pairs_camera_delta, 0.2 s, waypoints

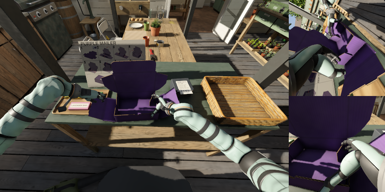R 37 57 615, -74 37 56, 11 -75 65, 81, tips 13 -31 89, 18 109 90, -3 106 98. L -241 25 577, 5 39 92, -98 21 -4, 25, tips 13 -21 105, 18 -58 106, 3 -58 106. Base. Head 0 45. Camera 578, 0 -63 -78

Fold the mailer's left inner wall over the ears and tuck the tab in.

R: position x=+0 y=+3 z=+5 rotation rx=-1.2 ry=-0.2 rz=+0.2 thumb thumb_x=-4 thumb_y=+1 thumb_z=+0 index index_x=-10 index_y=-6 index_z=+2 middle middle_x=+2 middle_y=-2 middle_z=+1 | L: position x=-46 y=-8 z=+0 rotation rx=+4.9 ry=-0.7 rz=-4.1 grip=+1 thumb thumb_x=+0 thumb_y=+0 thumb_z=+0 index index_x=+0 index_y=+0 index_z=+0 middle middle_x=+0 middle_y=+0 middle_z=+0 | base forward=+0 left=+0 turn_left=+0.0 | head pan=+0.1 tilt=+0.0
